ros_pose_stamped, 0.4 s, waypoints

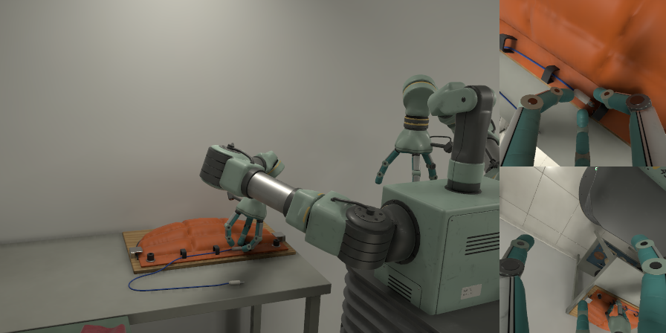R 295 -106 257, 0 0 -100, 0 100 0, 142, tips 0 -82 147, 71 41 147, -71 41 147. L 551 259 40, 2 33 -94, 84 -52 -17, 31, tips 0 26 146, 20 -11 145, -19 -11 145. Base. Camera -678 777 607, 89 -39 -24, -40 -92 3
right_pose: {position: {x: 0.2954, y: -0.1060, z: 0.2571}, orientation: {x: 0.000, y: -1.000, z: 0.000, w: 0.001}}
right_gripper: {position: 0.1421}
right_thumb: {thumb_x: 0.0000, thumb_y: -0.0818, thumb_z: 0.1467}
right_index: {index_x: 0.0707, index_y: 0.0408, index_z: 0.1467}
right_middle: {middle_x: -0.0707, middle_y: 0.0408, middle_z: 0.1467}
left_pose: {position: {x: 0.5513, y: 0.2589, z: 0.0402}, orientation: {x: -0.868, y: -0.468, z: -0.086, w: 0.143}}
left_gripper: {position: 0.0314}
left_thumb: {thumb_x: 0.0000, thumb_y: 0.0261, thumb_z: 0.1458}
left_index: {index_x: 0.0196, index_y: -0.0114, index_z: 0.1448}
left_middle: {middle_x: -0.0191, middle_y: -0.0115, middle_z: 0.1450}
base: {forward: 0.0000, left: 0.0000, turn_left: 0.000}

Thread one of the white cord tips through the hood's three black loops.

right_pose: {position: {x: 0.2952, y: -0.1057, z: 0.2572}, orientation: {x: 0.000, y: -1.000, z: 0.000, w: 0.001}}
left_pose: {position: {x: 0.5515, y: 0.2611, z: 0.0405}, orientation: {x: -0.877, y: -0.475, z: -0.039, w: 0.061}}
left_gripper: {position: 0.0395}
left_thumb: {thumb_x: 0.0000, thumb_y: 0.0278, thumb_z: 0.1467}
left_index: {index_x: 0.0238, index_y: -0.0139, index_z: 0.1461}
left_middle: {middle_x: -0.0241, middle_y: -0.0139, middle_z: 0.1463}
base: {forward: -0.0001, left: 0.0000, turn_left: 0.000}
